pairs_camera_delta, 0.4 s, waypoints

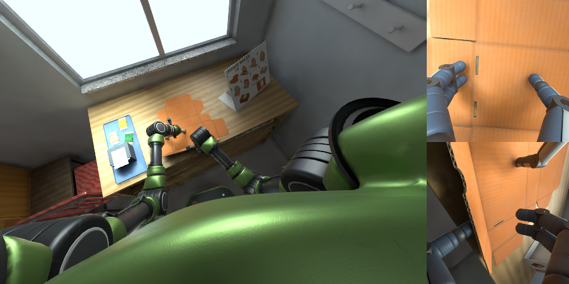R -87 -8 889, -19 -23 95, -23 -94 -27, 52, tips 0 -37 130, 12 32 131, -12 32 131. L -249 -47 950, -12 14 98, 95 -27 16, 97, tips 0 58 146, 12 -56 147, -12 -56 147. Base. Camera 1647, 0 -41 -91

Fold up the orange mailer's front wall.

R: position x=-20 y=-55 z=+28 rotation rx=+0.1 ry=+0.1 rz=+0.1 grip=-8 thumb thumb_x=+0 thumb_y=+7 thumb_z=-1 index index_x=+0 index_y=+0 index_z=-1 middle middle_x=+0 middle_y=+0 middle_z=-1 | L: position x=+0 y=+7 z=+8 rotation rx=-0.8 ry=-0.7 rz=+0.9 grip=-1 thumb thumb_x=+0 thumb_y=+0 thumb_z=+1 index index_x=+0 index_y=+0 index_z=+0 middle middle_x=+0 middle_y=+1 middle_z=+1 | base forward=+0 left=+0 turn_left=+0.0
